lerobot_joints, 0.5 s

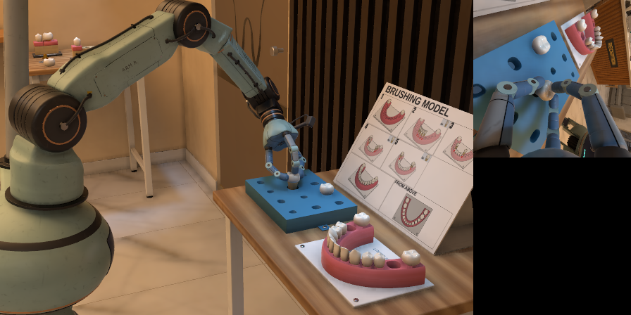R joints -22 54 75 129 -78 20, 544 31 78, 0 -79 -61, -87 -30 39, 19, tips 0 -22 146, 6 4 140, -18 14 146. Torso joints 281. Base. Camera -80 -1207 658, 33 87 -36, 93 -36 -2
{"j1.pos": -21.7, "j2.pos": 53.9, "j3.pos": 75.0, "j4.pos": 128.7, "j5.pos": -77.8, "j6.pos": 19.7, "grip.pos": 13, "thumb_x.pos": 0.0, "thumb_y.pos": -22.1, "thumb_z.pos": 145.8, "index_x.pos": 6.4, "index_y.pos": 3.6, "index_z.pos": 140.3, "middle_x.pos": -18.1, "middle_y.pos": 14.0, "middle_z.pos": 145.9, "t1.pos": 280.6, "forward.pos": 0.0, "left.pos": 0.0, "turn_left.pos": 0.0}

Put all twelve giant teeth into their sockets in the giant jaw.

{"j1.pos": -16.7, "j2.pos": 39.7, "j3.pos": 94.8, "j4.pos": 115.3, "j5.pos": -63.9, "j6.pos": 16.7, "grip.pos": 3, "thumb_x.pos": 0.0, "thumb_y.pos": -12.3, "thumb_z.pos": 141.8, "index_x.pos": 6.3, "index_y.pos": 3.5, "index_z.pos": 140.3, "middle_x.pos": -9.2, "middle_y.pos": 1.0, "middle_z.pos": 139.9, "t1.pos": 280.7, "forward.pos": 0.1, "left.pos": 0.0, "turn_left.pos": 0.0}
